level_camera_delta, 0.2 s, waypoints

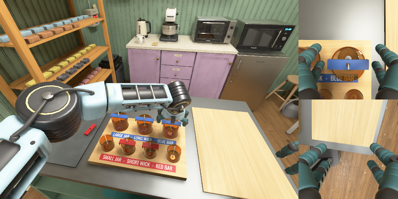R 369 314 160, 0 98 20, 100 0 0, 76, tips 19 -46 131, 19 46 131, -19 46 131, -19 -47 131. L 99 443 421, 7 90 43, 99 0 -17, 96, tips 19 56 131, 19 -56 131, -19 -56 131, -19 56 131. Base. Camera 546, 0 62 78, 100 0 0

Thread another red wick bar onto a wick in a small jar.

R499500500500500500501t500500500i500502500m500502500 L480450501500500500501t500500500i500500500 B500500500
